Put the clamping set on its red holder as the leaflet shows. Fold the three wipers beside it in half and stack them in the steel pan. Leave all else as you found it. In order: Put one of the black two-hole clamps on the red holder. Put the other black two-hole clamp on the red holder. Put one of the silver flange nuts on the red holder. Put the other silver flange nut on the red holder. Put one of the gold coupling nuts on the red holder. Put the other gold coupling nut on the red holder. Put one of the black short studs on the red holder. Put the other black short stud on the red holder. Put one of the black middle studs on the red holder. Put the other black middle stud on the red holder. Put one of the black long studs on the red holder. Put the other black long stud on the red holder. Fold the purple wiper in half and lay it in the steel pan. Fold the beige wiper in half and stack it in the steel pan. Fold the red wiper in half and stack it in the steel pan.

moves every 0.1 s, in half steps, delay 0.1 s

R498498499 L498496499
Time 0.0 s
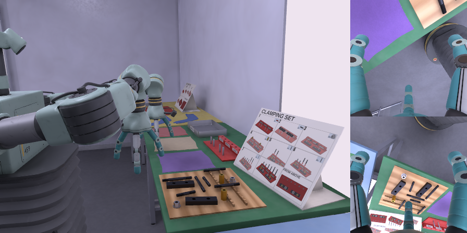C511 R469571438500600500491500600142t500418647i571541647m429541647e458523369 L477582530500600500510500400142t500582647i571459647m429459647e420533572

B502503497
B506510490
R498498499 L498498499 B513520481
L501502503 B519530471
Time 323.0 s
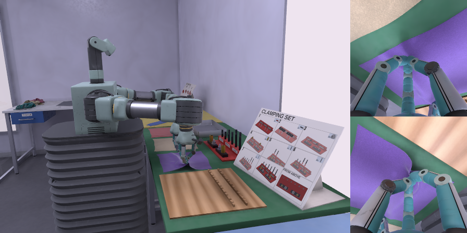C511 R510612534500600500401500484004t500507642i510505641m490505643e509541465 L502613580500600500599500516000t500503648i505495648m494495648e483552647

R497488501 L497488501i498503499
Lt500494497i493505496m508505496
Rt500519484m530484475 Lt500495498i495504497m506503497
Rt500502500i480495488m523494483 Li495503497
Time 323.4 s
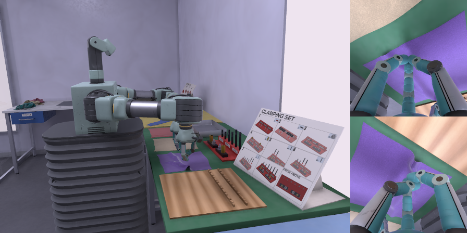C511 R510610534500600500401500484007t500522630i506497637m496495638e509539465 L502611580500600500599500516000t500507648i507496648m493496649e484550647

Rt500496505i480497488 Lt500496498m505502497
Rt500494505 Li496502498
Rt500495502i479497486m524496482
Li495503497
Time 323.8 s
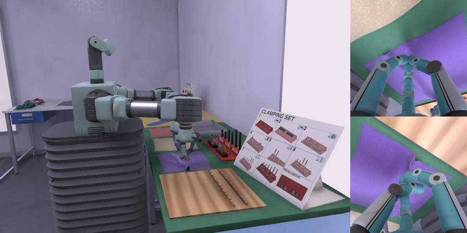C511 R510610534500600500401500484011t500523630i506494637m497492638e509539465 L502611580500600500599500516000t500507648i507496648m493496648e484550647

Rm523497482
Rt500495504i484501491m519499487
Rt500490508i491504497m512503493 Lm506503497
Rt500486511i497502499m506501496 Lt500497498m505502497
Rt500477513i508508504m494507502 Lt500510500i507496500m494496500
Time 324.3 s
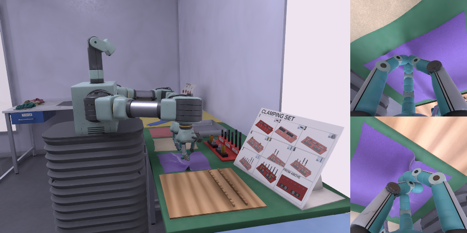C511 R510610534500600500401500484011t500521630i506493637m497491638e509539465 L502611580500600500599500516000t500507648i506496648m493496648e484550647

Rt500456516i527518509m472519508 Lt500525501i525485501m475485501
Rt500441513i538525508m459527508 Lt500540499i536479499m465479499
Rt500447508i531526505m465524505 Lt500532499i531482499m469482499
Rt500470501i518518501m479520501 Lt500522498
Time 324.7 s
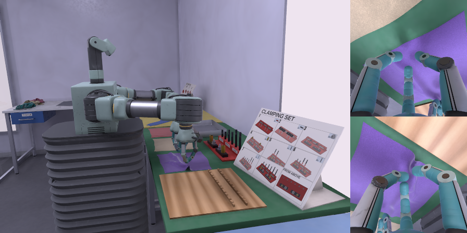C511 R510610534500600500401500484033t500481647i528508645m475505646e509539465 L502611580500600500599500516041t500529649i524485649m475485649e484550647

Rt500487498i506509500m493512499 Lt500508499i508496499
Rt500496498 Lm497499499
Rt500499498i500501500
Rm501501500
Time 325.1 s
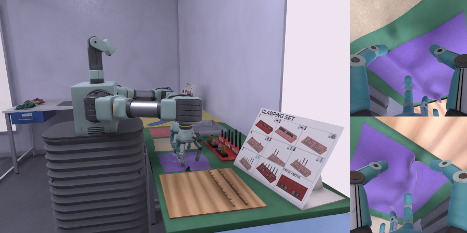C511 R510610534500600500401500484085t500451648i545524647m455524647e509539465 L502611580500600500599500516083t500550647i543475647m457475647e484550647

hold
Ri499500500
hold
Rm501500500
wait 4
R499498497500496500500t500505500i496498500m504497500 L497498501500504500500t500495500i496503500m504502500
R498498495498492499500 L498498504502508501500
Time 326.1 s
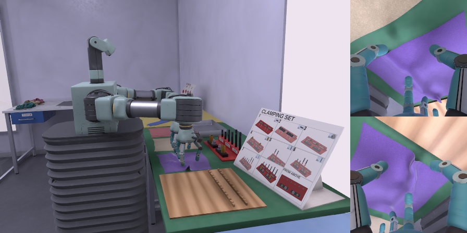C511 R510610534500600500401500484084t500451646i544525647m456525646e509539465 L502611580500600500599500516083t500550647i543475647m457475647e484550647

R500498491496486500500t500505500i496498500m504497500 L497498505504514502500t500495500m504503500
R498498490496480500500t500505500i496498500m504498500 L496496507504518502500t500495500i496502500m504503500
R499498488495476502500i496498500m504498500 L495496509505522503500i496502500m504503500
R500498487495474502500t500500501i499500500m501500500 L494498511505526503500t500496499i495503499m505502499
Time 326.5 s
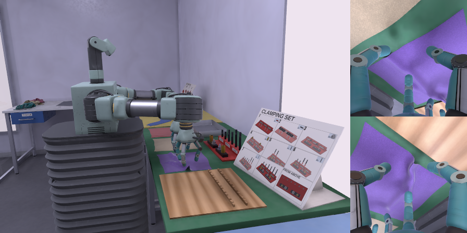C511 R510611533500600498403499475073t500457646i539523647m461522646e509538465 L502611581499600502600501508072t500543647i539478647m461478647e484550647

R501498485493474501500t500504499i494497499m506497499 L496498512506526501500t500499500i498501500m502501500
R501500485494474499500t500501500i498499500m502499500 L496498512506526501500
R500500487494474499500t500505499i494496499m506497499 L494498511505526503500
R500500487494472499500t500499501i500500501m500500501 L495498509505526503500
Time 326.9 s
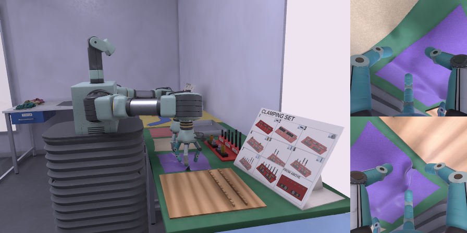C511 R511611530500600494408498461065t500460646i535521646m465520646e509536465 L502611583499600506600502492066t500541647i536479647m464479647e484550647

R501498485493472501500 L495498509505526503500
R501498485495472502500 L497498510505526503500
R501502485495474502500i501500500 L496500512505526503500
R500506487495476502500 L496504512505526503500
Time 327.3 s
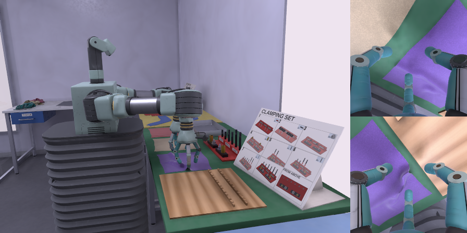C511 R511611528501600491415496448065t500459647i535520647m465520647e509534465 L501611584498600509598504479067t500541647i536479647m464479647e484550647

R501512489496480500500 L495512509504520500500
R499518493496486500500 L495518504504514500500
R499520497498492499500 L496520503
R498518499 L497518501
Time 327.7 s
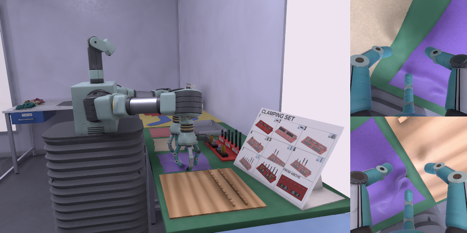C511 R511614526502599488423494437066t500459647i536520647m465520647e509534466 L501614586498599512594506466067t500541647i536479647m464479647e484551647

R498514499 L499514502500500500500
R497510501 L497508501
L498504499
R497500501
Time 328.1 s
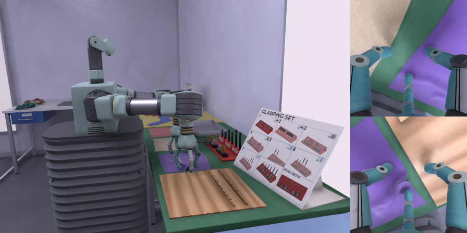C511 R512616526502599488423494436066t500459647i536520647m465520647e509536466 L501616586498599512594506466067t500541647i536479647m464479647e484554646

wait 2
L497498501
R498500499 L497500501
R498502499 L497502501
R498506499 L497504501
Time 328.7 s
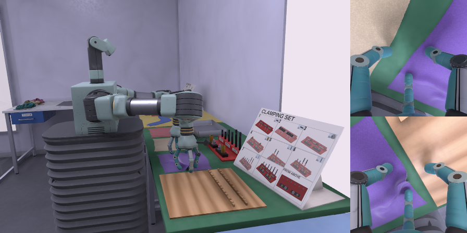C511 R511617526502599488423494436066t500459647i536520647m465520647e509536466 L501617586498599512594506466067t500541647i536479647m464479647e484554646

R498506499 L499506502
R498506499 L499506502
L499506502
Rt500500499m499500500 Lm501500500
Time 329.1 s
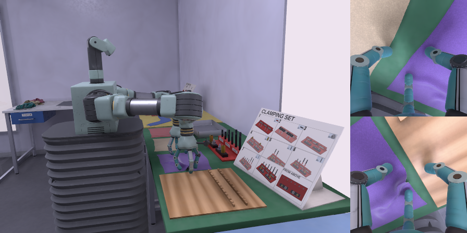C511 R511617525502599488423494437066t500459647i536520647m465520647e509537466 L501617586498599512594506466067t500541647i536479647m464479647e483555646

R500504500 L497504501
hold
Lm501501500
hold
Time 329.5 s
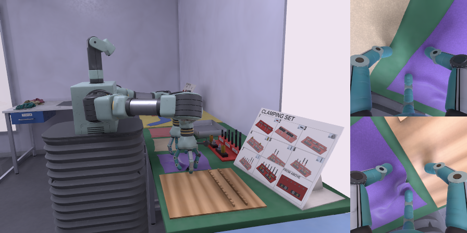C511 R512618525502599489423494437066t500459646i536520647m465521646e509537466 L501618586498599512594506466066t500541647i536479647m464479646e483555647

hold
R497502501t500502500i496498499m502498500 Lt500497500i496502499m503502500
Rt500507499i490494497m509494498 Lt500492498i489506497m509506498
R496502503t500512497i484491495m515491496 L498504499t500487497i483510495m516510496
Rt500514497i484491495m518489495 Lt500485496i484510495m517510495
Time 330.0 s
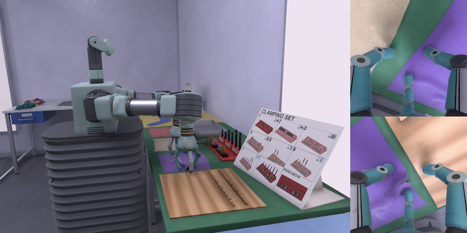C511 R512618526502599489423494437057t500462646i530517645m468519645e509537466 L501618586499599512594505466057t500538646i530483645m468482646e483555647

R496500503t500513497i487493496m514492496 L496502498t500486497i487507496m514508496
R496498503t500510499i490495498m510494498 L496500498t500489498i491505498m510505498
Ri495497500m504497500 L497498496t500507504i510494505m491494505
R498498504t500491504i513507506m488507506 Lt500512505m488493505
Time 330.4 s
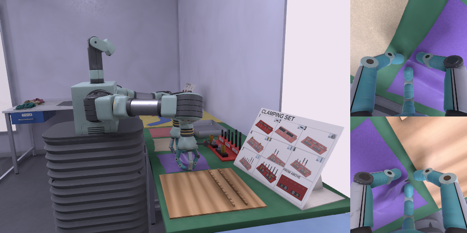C511 R511618526502599488423494436022t500477643i514509641m484509641e509537466 L501618586498599512594506466022t500523643i515491641m484491641e483555646

Lt500514505
Rm488507504 Lt500513504m492496502
R498500499t500494502i509506503m492504502 L500498500t500513503m493497502
Rt500495501m493504501 Lt500513503m494497502
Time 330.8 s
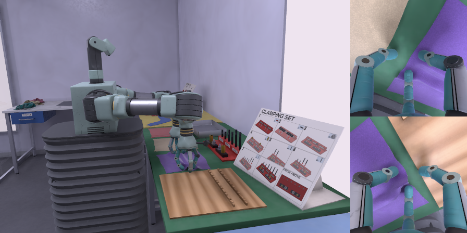C511 R511618526502599488423494436043t500470646i527515647m476514646e509537467 L501618586498599512594506466044t500529646i528484647m474485646e484555646

Rt500494501i502501500m493504502 L500500500t500512502m494497501
Rm493504502 Lt500510502
Rt500495501m493503502
Rm493504502 Lt500508501
R498502499m492504502 Lm498499501
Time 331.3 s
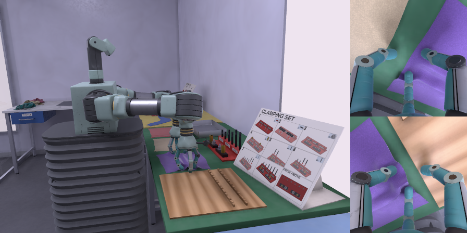C511 R511618526502599488423494436048t500467646i529516647m474515646e509537467 L501617586498599512594506466051t500534647i528484647m470483647e484555646

hold
R498504499m492504502 L500504500t500506501
Rm492504502 Lt500505501m499500501
Rt500497501 Lt500504501m500500501
Rm492504502 Lt500503501
Rm491505502
Lt500502501m500501500
Lm501501500
Rm491505503 Lt500501500m501502500
hold
Rm490505503 Lt500501500
Rt500504501i496498500m500499502 Lt500495500i496503500m505504500
Rt500505500m503498501
